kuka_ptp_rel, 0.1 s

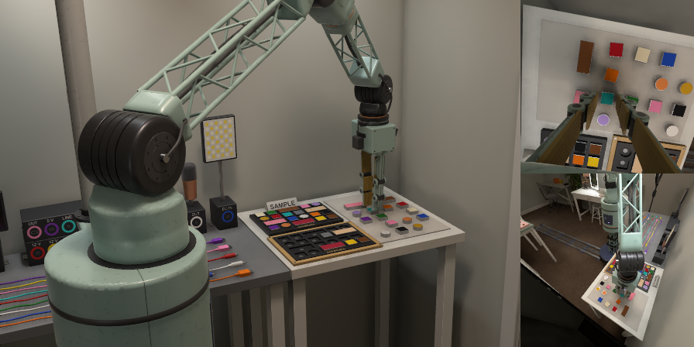R joints -33 64 74 0 42 32, 823 521 45, 0 0 -100, 2 -100 0, 40. Torso joints 226. Base. Camera -183 -1168 795, 34 88 -32, 93 -37 -4

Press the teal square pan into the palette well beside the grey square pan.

PTP_REL {A1 0.00, A2 0.15, A3 -0.09, A4 0.00, A5 -0.05, A6 0.00}
